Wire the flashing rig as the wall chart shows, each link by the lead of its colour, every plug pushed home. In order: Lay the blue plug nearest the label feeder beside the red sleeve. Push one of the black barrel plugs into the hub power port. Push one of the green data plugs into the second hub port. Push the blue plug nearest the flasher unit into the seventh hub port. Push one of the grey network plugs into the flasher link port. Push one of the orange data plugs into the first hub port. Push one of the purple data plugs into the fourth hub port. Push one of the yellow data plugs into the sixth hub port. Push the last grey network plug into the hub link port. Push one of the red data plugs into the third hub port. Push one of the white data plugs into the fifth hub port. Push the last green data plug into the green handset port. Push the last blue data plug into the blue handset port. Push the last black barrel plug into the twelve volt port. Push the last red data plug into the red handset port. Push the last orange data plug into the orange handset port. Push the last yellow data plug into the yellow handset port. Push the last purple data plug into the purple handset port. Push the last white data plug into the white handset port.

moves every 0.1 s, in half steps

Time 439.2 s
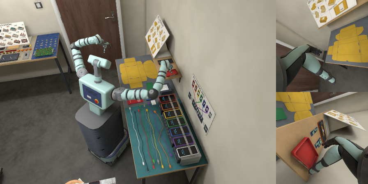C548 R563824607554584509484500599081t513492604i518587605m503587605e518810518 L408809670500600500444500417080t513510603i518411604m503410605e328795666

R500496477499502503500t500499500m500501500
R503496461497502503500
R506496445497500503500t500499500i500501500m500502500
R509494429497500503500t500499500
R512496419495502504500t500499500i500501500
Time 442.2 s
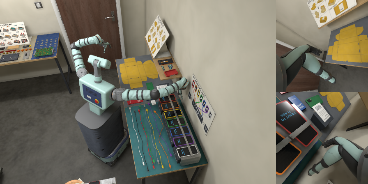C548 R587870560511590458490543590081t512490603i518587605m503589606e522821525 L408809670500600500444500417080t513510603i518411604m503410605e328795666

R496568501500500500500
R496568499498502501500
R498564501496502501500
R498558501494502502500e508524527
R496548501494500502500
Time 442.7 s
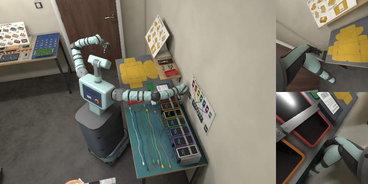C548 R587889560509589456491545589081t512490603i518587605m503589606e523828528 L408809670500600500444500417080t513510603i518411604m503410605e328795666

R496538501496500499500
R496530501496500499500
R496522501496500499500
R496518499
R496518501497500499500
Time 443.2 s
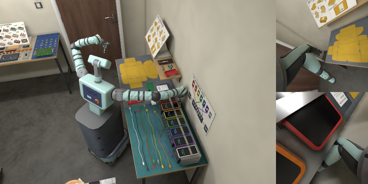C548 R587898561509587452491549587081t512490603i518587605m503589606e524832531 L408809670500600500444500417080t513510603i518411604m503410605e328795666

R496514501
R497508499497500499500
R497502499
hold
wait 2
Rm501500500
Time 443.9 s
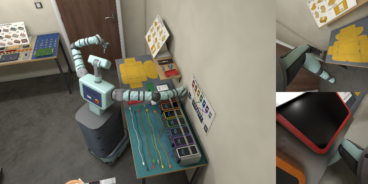C548 R587901561509586451491550586081t512490603i518587605m503589606e524834532 L408809670500600500444500417080t513510603i518411604m503410605e328795666

R496496499
Rm501500499
hold
hold
R496494506498500501500
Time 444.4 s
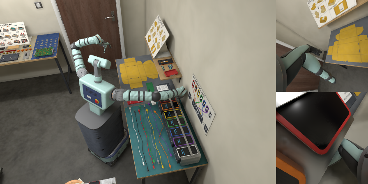C548 R587901561509586450491550586081t512490603i518587605m504589605e524834532 L408809670500600500444500417080t513510603i518411604m503410605e328795666

R494494513496500499500m499500501
R493494517493500498500
R492492520491500499500
R490492525489498498500
R488492532487494498500
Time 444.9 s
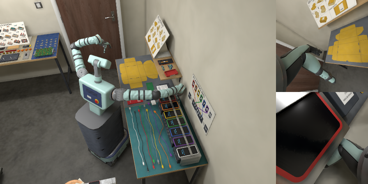C548 R585901567510582443490558581081t512490603i518587605m503588606e524834537 L408809670500600500444500417080t513510603i518411604m503410605e328795666

R487492534487490498500
R487494534487486498500m501502499
R487496534494482500500
R488496532503478501500i500503499m501502499
R490496527505482502500i500503499
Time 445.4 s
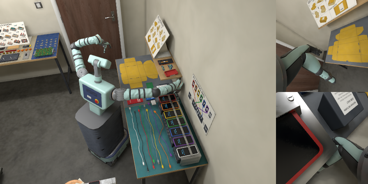C548 R583900576520579441477562575081t512490603i518588605m503590605e524835544 L408809670500600500444500417080t513510603i518411604m503410605e328795666

R493496522503490501500i500504499
R494486508502496499500
R497476497
R499472490i500501500m500500501
R499472490i499500500m500499501
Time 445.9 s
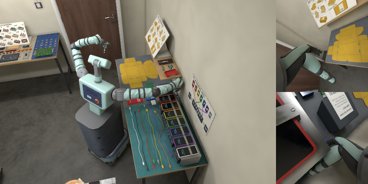C548 R583896577521579443475561575081t512490603i518590604m504591605e524833544 L408809670500600500444500417080t513510603i518411604m503410605e328795666

R497482492
Ri500499500
hold
hold
Ri500501500
hold
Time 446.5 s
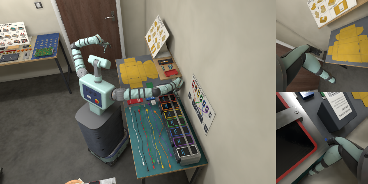C548 R583895577521579443475561575081t512490603i518589604m504590606e524832543 L408809670500600500444500417080t513510603i518411604m503410605e328795666

hold
R498492494502504499500
R499490485504512501500
R503484473508520499500
R507476466509522497500
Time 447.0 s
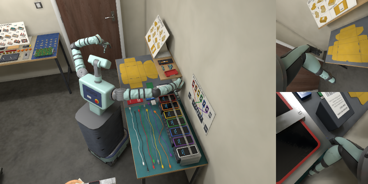C548 R584893574516581444482558579081t512490603i518589604m504590606e524831540 L408809670500600500444500417080t513510603i518411604m503410605e328795666

R509464459509518497500
R509456459512512498500
R506448464511506500500
R504444469509502501500
R501442472
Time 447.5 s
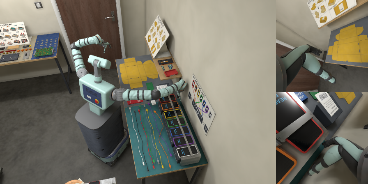C548 R586882564512586451491550586081t512490603i518589604m504590606e523825529 L408809670500600500444500417080t513510603i518411604m503410605e328795666

R499440475e496474489
R496438476e494472494
R493438479
R491442480
R490448483501504497500
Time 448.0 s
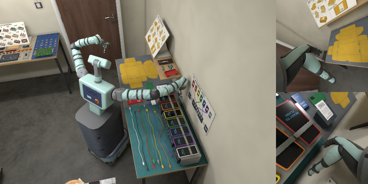C548 R586866557512587451491550586081t512490603i518589604m504590606e521818525 L408809670500600500444500417080t513510603i518411604m503410605e328795666

R483460493505512496500
R473476503509520495500
R467488510512526492500
R467494514514530491500
R465496515516532490500
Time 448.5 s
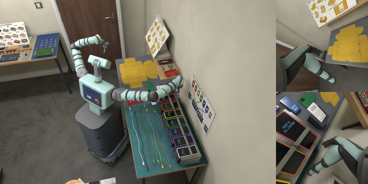C548 R579861559509590457512542590081t512490603i518589604m504590606e517813513 L408809670500600500444500417080t513510603i518411604m503410605e328795666

R465496515516532490500
R463496515516532492500
R464496517516532492500
R466496517516532490500
R465496515514530491500
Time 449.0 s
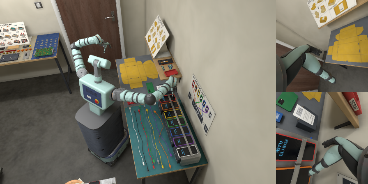C548 R570861564506594468544526586081t512490603i518589604m504590606e510810503 L408809670500600500444500417080t513510603i518411604m503410605e328795667

R463496515514530491500
R463496515516532490500
R465498515516532490500
R465498515514530491500
R465496515514530491500
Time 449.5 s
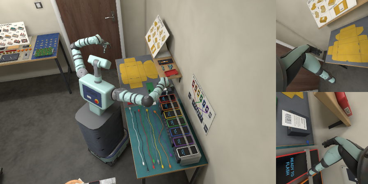C548 R561861569508597479569510571081t512490603i518589604m504590606e506808497 L408809670500600500444500417080t513510603i518411604m503410605e328795667

R467496514514530493500
R472496512511524494500
R481498507507514495500
R491498503506506498500
R496496499502502499500
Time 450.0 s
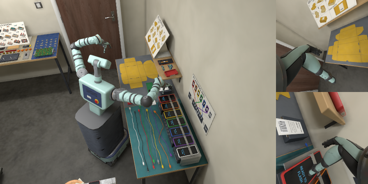C548 R555861572510599486582500558081t512490603i518589604m504590606e504807496 L408809670500600500444500417080t513510603i518411604m503410605e328795667

hold
hold
hold
Ri499500500m500494500
Ri498500500m500474495
Ri496500500m500454478
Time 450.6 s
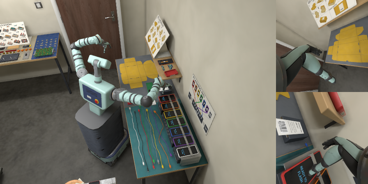C548 R555861572510598486582500558078t512490603i516589604m503572603e504807496 L408809670500600500444500417080t513510603i518411604m503410605e328795667

Ri496500500m501457463
Rm503475466
Rm502492480
hold
Rm500499495
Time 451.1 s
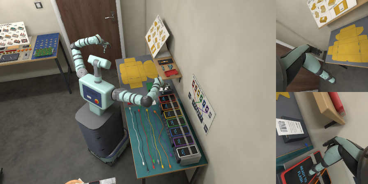C548 R555861572510598486582500558060t512490603i513588604m505537566e504807496 L408809670500600500444500417080t513510603i518411604m503410605e328795667

R498498501t500502501i500497501
R501502504502502499500t500507501i500492499
R503506509506502498500t501510498i500488494
R508512516509504495500t500511494i500488489
R513516523513506493500i500490488
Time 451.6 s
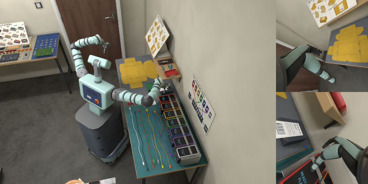C548 R557864575512599490583495555039t513503602i513572597m505536562e506807497 L408809670500600500444500417080t513510603i518411604m503410605e328795667

R516520526514506493500i500490492
R514522527514506493500t497498492i501490496
R513522525514506493500i501491499
R513524523515508495500t499500488i501495500
R514526521513508495500t500507492i501496500
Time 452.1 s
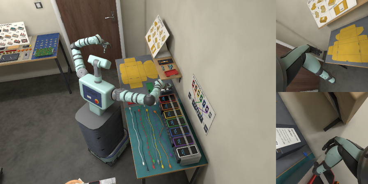C548 R562871583517598503586483548028t513507594i514560592m505536562e510810502 L408809670500600500444500417080t513510603i518411604m503410605e328795667

R516528520511506494500t500511495i500497500
R516530515509506497500t501510497i500498500
R515530512508506497500t501505499
R516532509504508499500t500502500
R517532507500508500500t500502500
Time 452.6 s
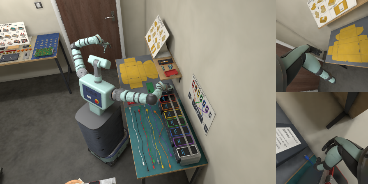C548 R567881587519598508589479541016t514518591i514557592m505536562e514814507 L408809670500600500444500417080t513510603i518411604m503410605e328795667

R517534505498508501500t500504500
R516534503497510503500t500502499i500497499
R516534503493510505500t500502500i500499500
R516534503493510505500t500502499i500498499e517516534
R514534504491512505500t501501500i500501500
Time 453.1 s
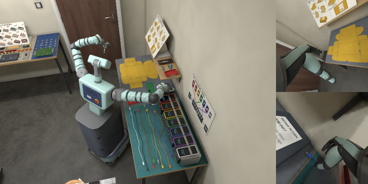C548 R572891588516599501593485534012t514522590i514556591m505536562e519820515 L408809670500600500444500417080t513510603i518411604m503410605e328795666

R514532504489512506500
R515534505490512508500t500500501
R513534508491512510500
R512534509491512510500
R512532509490512508500
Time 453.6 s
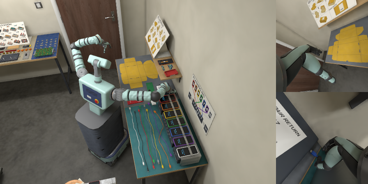C548 R576902589506599490597496523012t514522591i514557591m505536562e523826525 L408809670500600500444500417080t513510603i518411604m503410605e328795666

R508524506491510505500
R505514502495506504500
hold
R498498501
R497496499500500500500
R497496499
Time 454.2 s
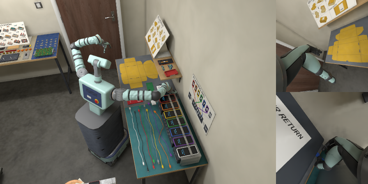C548 R578906590503599486598500519012t514522591i514557591m505536562e524829530 L408809670500600500444500417080t513510603i518411604m503410605e328795666

hold
hold
R499504498
R499512498500498500500
R501516497500496500500
R501518497500494500500
